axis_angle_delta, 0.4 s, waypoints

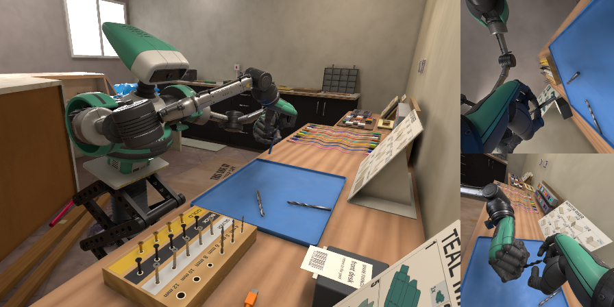R 563 116 207, -11 23 -97, 51 85 15, 12, tips 18 27 107, 18 66 108, 6 44 74, -10 40 66, -22 39 59. L 554 118 166, 78 -54 -33, 57 82 0, 0, tips 17 -37 106, 19 -55 108, 7 -45 63, -10 -43 56, -22 -42 51. Base. Camera 862 -737 426, -46 83 -32, 87 49 4

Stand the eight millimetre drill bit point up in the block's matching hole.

right position: 0.0 0.0 0.0; gripper: 0.4; thumb: 0.0 0.5 0.0; index: 0.1 -0.8 0.0; middle: 0.0 0.0 0.0; ring: 0.0 0.0 -0.1; little: 0.0 0.0 0.0
left position: 0.0 0.0 0.0; rotation: 0.73 0.57 -0.37 0.3; gripper: 0.0; thumb: 0.1 -0.3 -0.2; index: 0.1 0.4 -0.3; middle: 0.0 0.0 0.0; ring: 0.0 0.0 0.0; little: 0.0 0.0 0.1
base: 0.0 0.0 0.0
